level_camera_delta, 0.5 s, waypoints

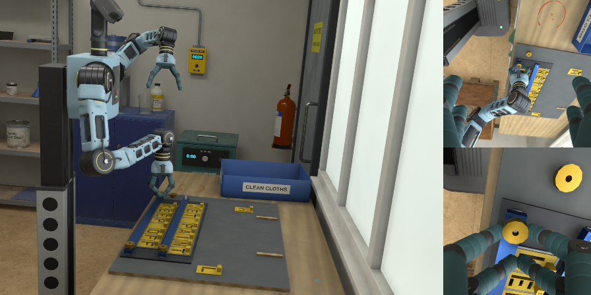R -191 599 1669, 2 100 -8, 98 -1 19, 20, tips 18 -19 131, 19 17 130, -19 6 127, -19 -6 127. L -228 208 1929, 3 94 -34, 100 1 10, 112, tips 19 66 131, 19 -66 131, -19 -66 131, -19 66 131. Base. Camera 652, 2 23 97, 100 -7 0

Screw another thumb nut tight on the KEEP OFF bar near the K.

R480500510499653500484t501513495i501480491m500494497r500507497 L500500499 B500500500
